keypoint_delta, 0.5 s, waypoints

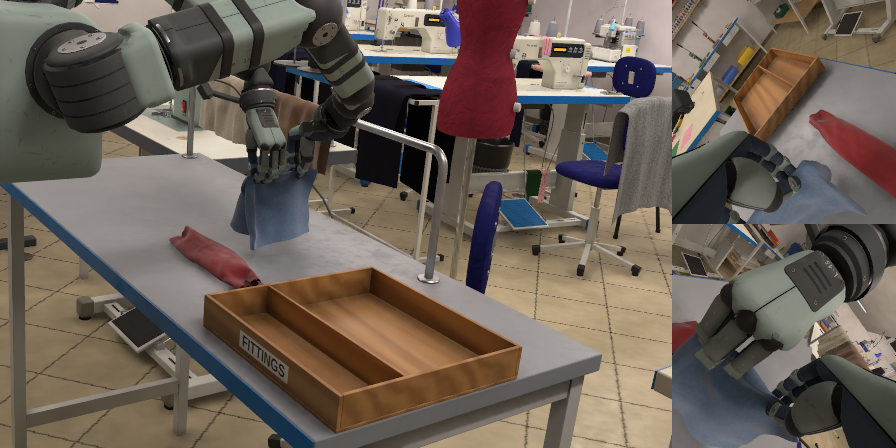R -33 382 1517, -9 99 13, -59 -15 79, 1, tips 13 35 103, 17 48 105, 3 48 105, -11 44 102. L -103 383 1468, -10 99 12, -58 -16 80, 0, tips 14 -36 102, 17 -49 104, 4 -49 104, -11 -45 103. Base. Camera 1354, 3 30 95, 100 -9 0

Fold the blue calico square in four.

R515526481475493534481490526t501509496i500493498m500497499r500499500 L514526480477486533481495527t500493497i500505498m500501500r500500500 B500500500
